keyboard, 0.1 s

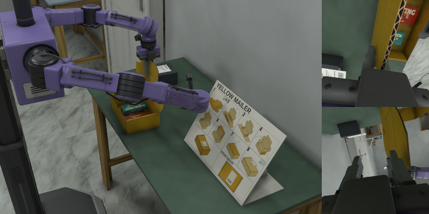R 45 913 1450, -43 37 82, -89 -3 -45, 53. L -68 870 1582, -3 100 -2, -92 -3 -39, 6. Base. Camera 1091, -1 56 83, 100 1 0

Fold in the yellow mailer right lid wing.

R> a11 f4 s5 L> x6
